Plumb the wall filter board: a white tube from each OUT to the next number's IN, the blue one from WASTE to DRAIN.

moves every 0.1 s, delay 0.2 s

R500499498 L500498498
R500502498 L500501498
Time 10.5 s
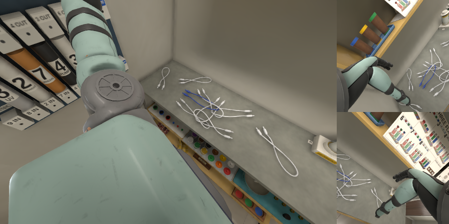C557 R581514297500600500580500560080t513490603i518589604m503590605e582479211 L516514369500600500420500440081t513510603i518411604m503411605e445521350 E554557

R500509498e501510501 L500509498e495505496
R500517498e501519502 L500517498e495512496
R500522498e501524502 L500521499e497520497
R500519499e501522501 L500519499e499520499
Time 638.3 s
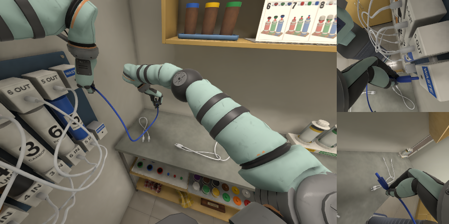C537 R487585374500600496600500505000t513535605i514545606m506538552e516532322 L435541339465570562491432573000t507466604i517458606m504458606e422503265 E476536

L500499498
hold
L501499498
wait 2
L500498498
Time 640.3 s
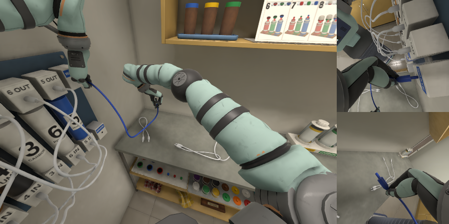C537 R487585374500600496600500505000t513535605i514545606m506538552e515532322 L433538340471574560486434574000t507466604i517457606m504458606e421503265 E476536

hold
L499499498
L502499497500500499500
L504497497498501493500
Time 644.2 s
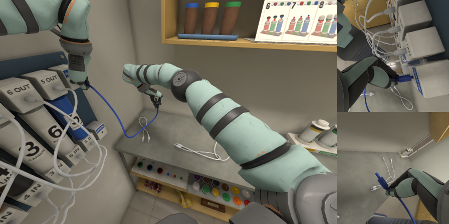C537 R487585374500600496600500505000t513535605i514545606m506538552e515532322 L431539340464569562495432573000t507466604i517457606m504458606e422502265 E476536

hold
hold
L496498500500498498500t509470484i497525486m500512493
L495499500499497497500t513458469i496534477m501517489
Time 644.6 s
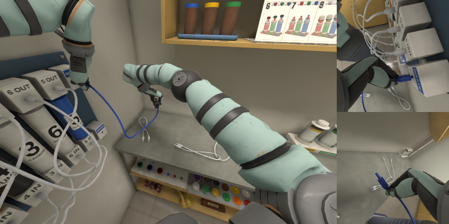C537 R487585374500600496600500505000t513535605i514545606m506538552e515532322 L431539340461567563497431572000t507466604i517457606m504458606e422502264 E476536

L492499501500498498500t514455463i495537472m501519487
L488500502
L485500503
L482500503
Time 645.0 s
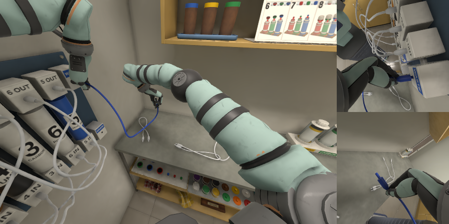C537 R487585374500600496600500505000t513535605i514545606m506538552e515532322 L430539341462569562493432573000t508465603i518457606m503459605e422503265 E476536

L481501504
L480501505
Li494537472
L481501506
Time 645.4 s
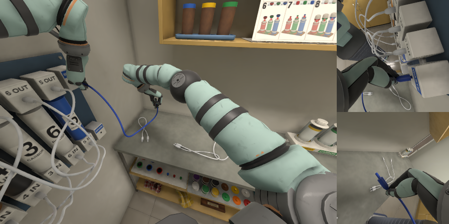C537 R486585374500600496600501505000t513535605i514545606m506538552e512533322 L427539342462569562493432573000t508464603i518457606m503459605e418503266 E476536

hold
L482501506
hold
L482501506
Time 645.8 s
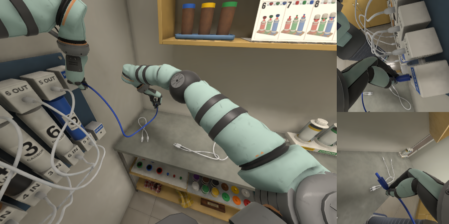C537 R486585374500600496600501505000t513535605i514545606m506538552e511533322 L427539342463569562493432573000t507463603i518456606m503458606e418504266 E476536

hold
hold
hold
R493511496501499500500 L491500502
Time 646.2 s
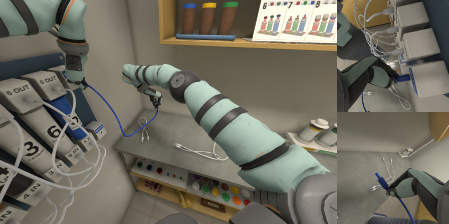C537 R486585374500600496600500505000t513535605i514545606m506538552e512533323 L427538342462569562493431572000t507463603i518456606m503458606e419504267 E476536

R492522490502499501500 L497500499
R493525488503499501500 L500500499
R496524486503498501500t501516494i503482493m500500501 L501499498t513457466i494535475
R499523484503498502500t501514494i503483493 Lt510467478i496527483m501511492
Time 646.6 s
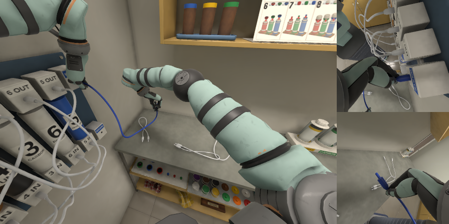C537 R486590371499600497600501506000t513535605i514545606m506538552e516532324 L428538342462569562493431572000t507463603i518457606m503459606e421503266 E476536

R499523484503499502500 Lt506493496i499503497m500495498
R499524485503499501500 Lt505514502i500488500m500485500
R498524485503499501500 Lt506518502i501485499m500483500
R498523484503499502500 L500499497t506519502i500485499m500488501
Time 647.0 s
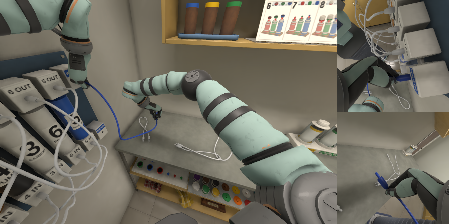C537 R486603364497600503600503508000t513534605i514545606m506538553e525536327 L430538341462569562493431572000t508464602i518455606m503455605e423502265 E476536

R498523484503498502500 Lt505514501i499493500m500495500
R498524485502498501500 Lt501503500
R498524486502499501500 Lt499498500i499501500
R498522487503499501500 Li500501500
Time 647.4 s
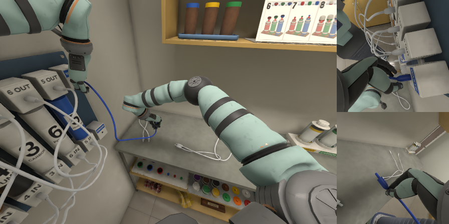C537 R485613359495600507599504511000t513534605i514545606m506538553e527540328 L430538341462569562493431572028t514482604i518441605m503441605e423502265 E476536

R499518488502499501500e501515501 L502497498499500500500
R500511492501499501500e502511501 L505489491497499498500
R500506495501499501500e501508501 L509481483496497496500
R501502497e499504500 L515479480495497496500
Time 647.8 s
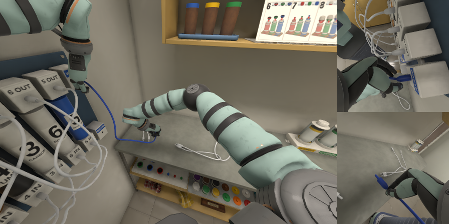C537 R484623354494599510599505512000t513534605i514545606m506538553e527546329 L430538341462569561493432573026t513480604i518441605m503441605e424502265 E476536

R501500498e499503500 L520480479495498496500
L528482478496498497500
L535487478497498497500
L539489479497498498500
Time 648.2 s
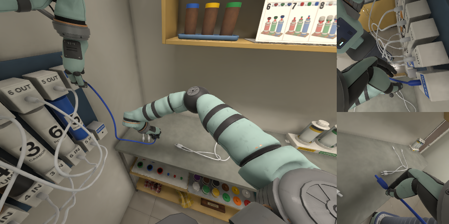C537 R484625353493599511599506513000t513534605i514545606m506538553e527548329 L437530333464575555486437577026t513480604i518442605m503441605e427497262 E476536

L541493480497499498500
L538494482498499498500
L532495485498499498500
L522497489
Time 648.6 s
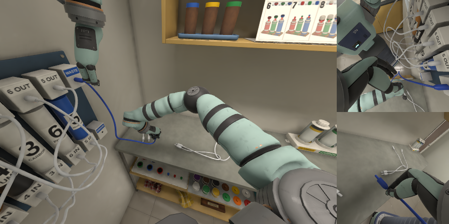C537 R484625353493599511599506513000t513534605i514545606m506538553e527548330 L453526324465579551482441579026t513480604i518442605m503441605e433493260 E476536

L512497493499499499500
L505498496
L501499498
L500499498
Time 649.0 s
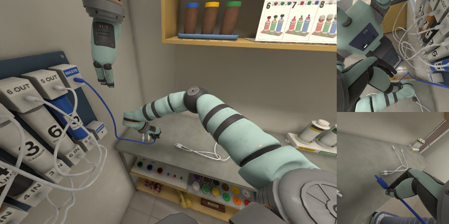C537 R484625353493599511599506513000t513534605i514545606m506538553e527548330 L464524320466580549480443580026t513480604i518442605m503441605e438492260 E476536

hold
hold
hold
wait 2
R499498499
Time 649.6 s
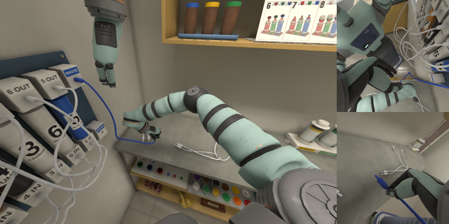C537 R484625353493599511599506513000t513534605i514545606m506538553e527548330 L464524319466581548480444580026t513480604i518442605m503441605e438492260 E476536

hold
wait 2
Rt500511496i502487495
Rt500497499i500501499m500499504
Rt499481500i498518500m500498507
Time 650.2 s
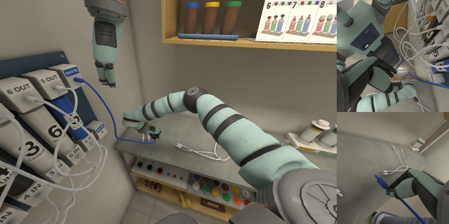C537 R484625353493599511599506513000t513534605i514545606m506538553e527548329 L464524319466581548480444580026t513480604i518442605m503441605e438492260 E476536

Rt499475500i498523499m500500505
Rt499477500i499522499m500501504
Rt500488499i500511499m500501503
Rm500500503
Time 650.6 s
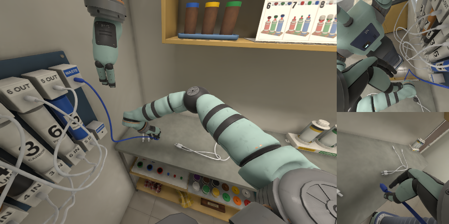C537 R484625353493599511599506513014t513520605i513559606m506536559e527548329 L464524319466581548480444580026t513480604i518442605m503441605e438492260 E476536

Rt500499500
hold
hold
R501492498
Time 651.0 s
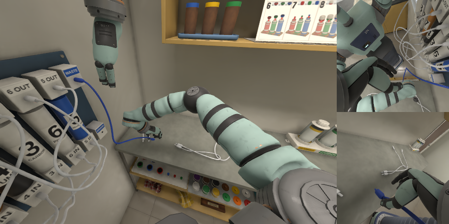C537 R484625353493599511599506513032t513509604i513570605m506537562e527548329 L464524319466581548480444580026t513480604i518442605m503441605e438492260 E476536

R502479497
R503471496
R504469497
R507472501
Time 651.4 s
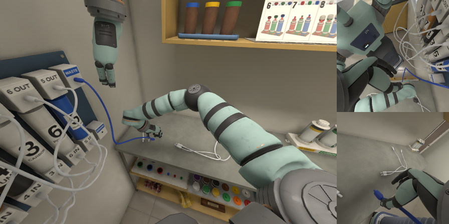C537 R484621353493599511599506513032t513509605i513570605m506537562e528545329 L464524319466581548480444580026t513480604i518442605m503441605e438492260 E476536

R511476506
R516481512 L500499499
R521486518
R526490522
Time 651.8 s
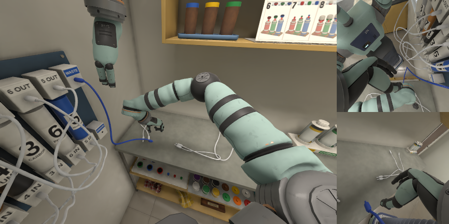C537 R487609354492599511599506513032t513509605i513570605m506537562e532536330 L464524319466581548480444580026t513480604i518442605m503441605e438492260 E476536

R528491525
R527492524
R524493521501500499500
R518494516
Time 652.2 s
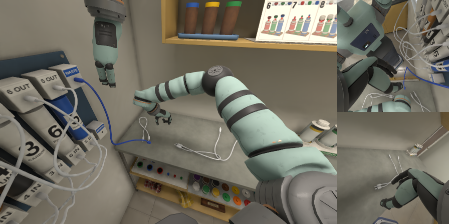C537 R498605364492599510599506513032t513509605i513570605m506537562e541532331 L464524320466581548480444580026t513480604i518442605m503441605e438492260 E476536

R511496509
R505497504
R502498501
hold
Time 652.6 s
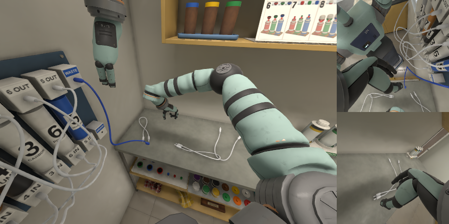C537 R506603371493599511599506513032t513509605i513570605m506537562e546531331 L464524320466581548480444580026t513480604i518442605m503441605e438492260 E476536

hold
hold
hold
hold
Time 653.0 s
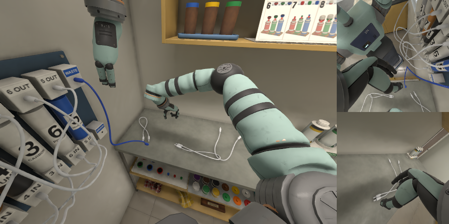C537 R507603372493599511599505513032t513509605i513570605m506537562e546531331 L464524320466581548480444580026t513480604i518442605m503441605e438492260 E476536

R499498498
hold
hold
hold
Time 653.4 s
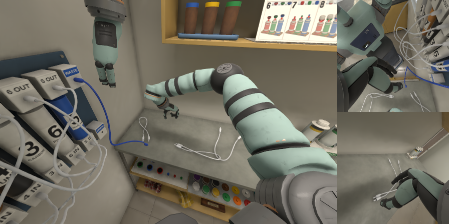C537 R507603372493599511599505513032t513509605i513570605m506537562e546531331 L464524320466581548480444580026t513480604i518442605m503441605e438492260 E476536

hold
hold
hold
hold
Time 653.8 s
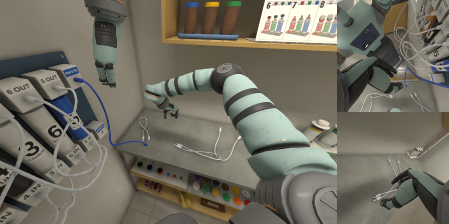C537 R507603372493599511599505513032t513509605i513570605m506537562e546531331 L464524320466581548480444580026t513480604i518442605m503441605e438492260 E476536

hold
hold
hold
hold
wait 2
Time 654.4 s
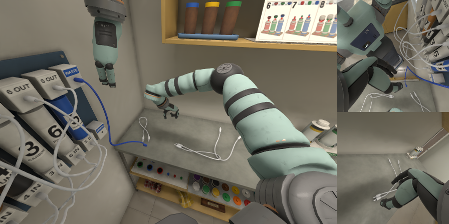C537 R507603372493599511599505513032t513509605i513570605m506537562e546531331 L464524320466581548480444580026t513480604i518442605m503441605e438492260 E476536

hold
B498495496
B495485488
B492474479
B488465471
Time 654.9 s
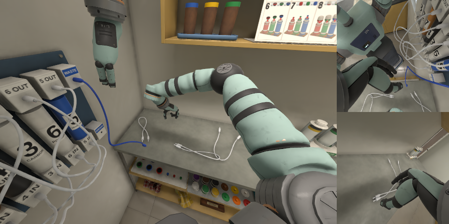C537 R507603372494599511599505513032t513509605i513570605m506537562e547531331 L464524320466581548479444580026t513480604i518442605m503441605e439492260 E476536

B485457464
B483449459
B480444454
B478441451
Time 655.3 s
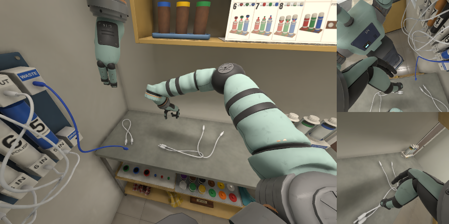C537 R508603372493599511599505513032t513509605i513570605m506537562e544530331 L465524319466581548480444580026t513480604i518442605m503441605e437492258 E476536

B478440450
B479439450
B479441451
B480445454
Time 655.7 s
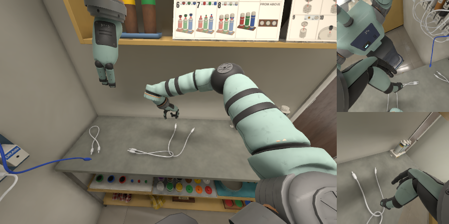C537 R507603372493599511599505513032t513509605i513570605m506537562e541530331 L464524319466581548480444580026t513480604i518442605m503441605e434492257 E476536

B483451459
B486458466
B488467473
B491476480
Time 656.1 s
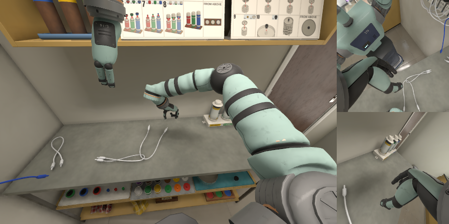C537 R506603372493599511599506513032t513509605i513570605m506537562e540530331 L464524319466581548480444580026t513480604i518442605m503441605e433492258 E476536

B496486488
hold
hold
hold
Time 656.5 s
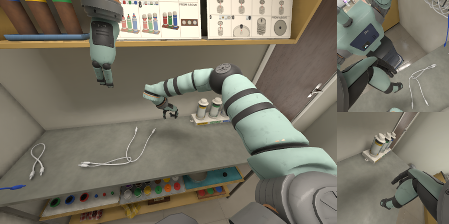C537 R505603372493599511599506513032t513509605i513570605m506537562e543531331 L463524319466581548480443580026t513480604i518442605m503441605e435492260 E476536

hold
hold
hold
hold
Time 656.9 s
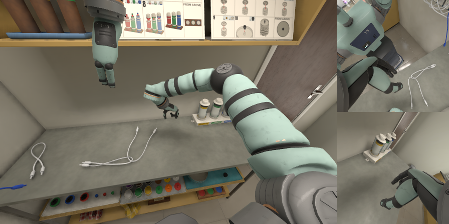C537 R507603372494599511599505513032t513509605i513570605m506537562e547531331 L464524319466581548480444580026t513480604i518442605m503441605e439492260 E476536

hold
hold
hold
E506500
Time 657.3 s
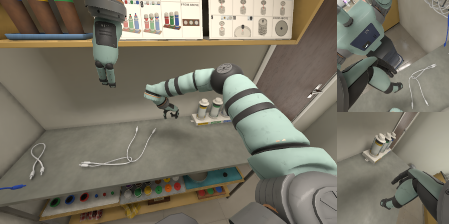C537 R506603372493599511599505513032t513509605i513570605m506537562e546531331 L464524320466581548480444580026t513480604i518442605m503441605e438492260 E476536

E527500
E558500
E587500
E601500
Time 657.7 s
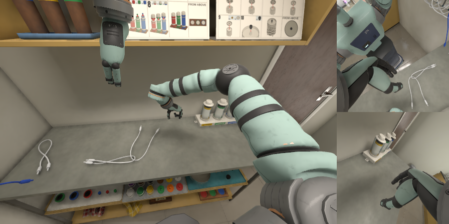C537 R516603371494599512600505507032t513509605i513570605m506537562e553531328 L470524322469581550485444581026t513480604i518442605m503441605e441492264 E480536

E595500
E568500
hold
hold
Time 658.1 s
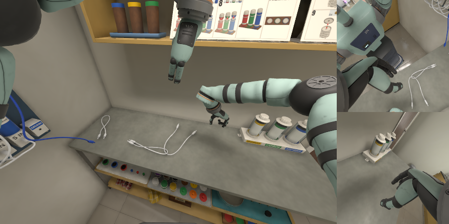C537 R572603354499599513594505467032t513509605i513570605m506537562e589531300 L510524327492581558518444580026t513480604i518442605m503441605e460492286 E503536

hold
hold
hold
hold
hold
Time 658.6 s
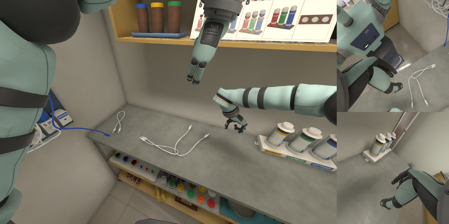C537 R583603348500599513591505459032t513509605i513570605m506537562e594531292 L519524326497581559525444579026t513480604i518442605m503441605e465492289 E508536

L499500499
L499504501499502499500
L499510505498504498500
L500517509498506497500
L501525512497508495500
L503532513495509492500
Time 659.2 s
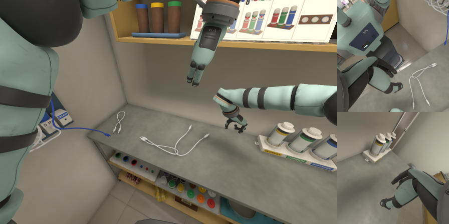C537 R583603348500599513591505459032t513509605i513570605m506537562e594531292 L519527327500582558527444579026t513480604i518442605m503441605e464493291 E508536

L505537513495511489500
L506541512494512486500
L508544510493512482500
L511545506494511478500
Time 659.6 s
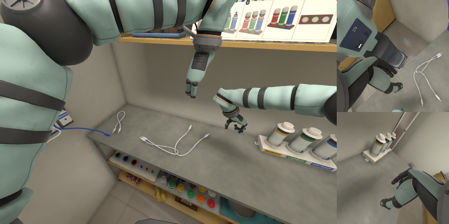C537 R583603348500599513591505459032t513509605i513570605m506537562e594531292 L522541333517584551532446578026t513480604i518442605m503441605e459502301 E508536

L512543503493508474500e470548525
L512538500492505470500e467552521
L510533500493500467500
L505528503492494466500
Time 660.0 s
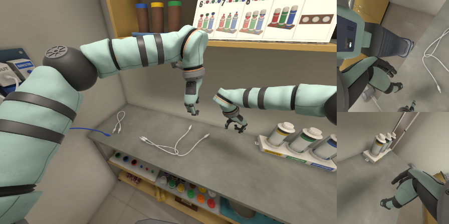C537 R583603348500599513591505459032t513509605i513570605m506537562e594530292 L528561336551578538526444579026t513480604i518442605m503441605e447521312 E508536

L498526509490487467500
L490528517489480469500
L480532523487475471500
L470536527486471473500
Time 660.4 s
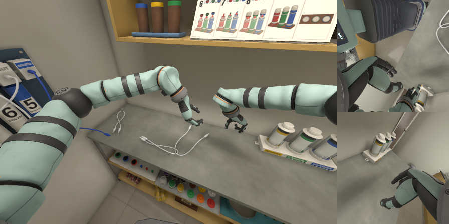C537 R583603348500599513591505459032t513509605i513570605m506537562e595530292 L532574338579549537491450586026t513480604i518442605m503441605e430548317 E508536

L460539527485468476500
L451540524485467478500
L443541520487466479500
L437541514488466481500
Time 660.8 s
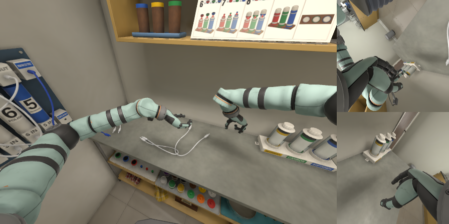C537 R583603348500599513591505459032t513509605i513570605m506537562e595530292 L520589351573527563440482578026t513480604i518442605m503441605e411575306 E508536

L432539507490467483500
L429536500492468485500
L428534493493469487500e476522443
L430529487495471489500e478514445
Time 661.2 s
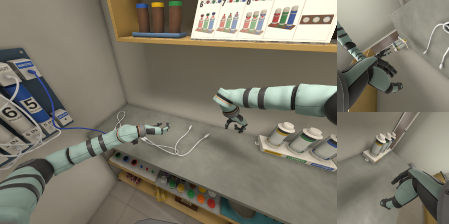C537 R583603348500599513591505459032t513509605i513570605m506537562e595530292 L491607359541524588409516538026t513480604i518442605m503441605e395592285 E508536

L434524482497473491500e481506450
L438520479499476493500e484500454
L444515477500479494500e487497459
L451511476500481495500e489495464
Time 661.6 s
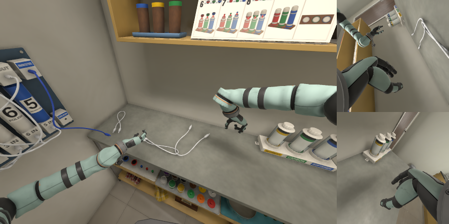C537 R583603348500599513591505459032t513509605i513570605m506537562e595531292 L459620354505528596406534495026t513480604i518442605m503441605e385598260 E508536

L458508477501484497500e492494469
L466504479501487498500e494493474
L474502482501489499500e496495480
L480501486501492499500e497496485
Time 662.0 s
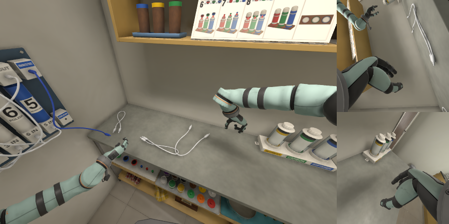C537 R583603348500599513591505459032t513509605i513570605m506537562e595531293 L435626344480529594414541469026t513480604i518442605m503441605e379595244 E508536

L488500490501495500500e498497491
L495499494
L499499498
hold
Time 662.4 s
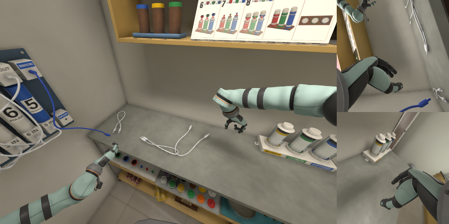C537 R583603348500599513591505459032t513509605i513570605m506537562e595531293 L426627338469528591419542459026t513480604i518442605m503441605e378592237 E508536

hold
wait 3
L502498499
hold
hold
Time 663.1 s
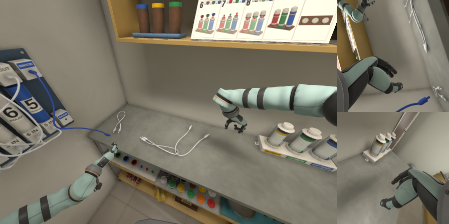C537 R583603348500599513591505459032t513509605i513570605m506537562e595531293 L425628338469528591419542459026t513480604i518442605m503441605e377592237 E508536

L485500513500500499500
L469501526
L465502530500500499500
L467503529
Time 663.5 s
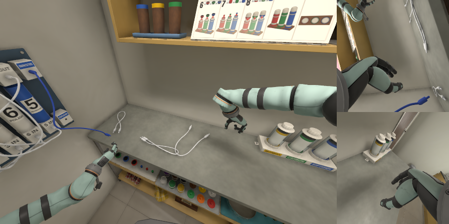C537 R583603348500599513591505459032t513509605i513570605m506537562e595531293 L423628340469528591419543459026t513480604i518442605m503441605e377592238 E508536

L473504528500499499500
L480504526
L487504522
L493504518
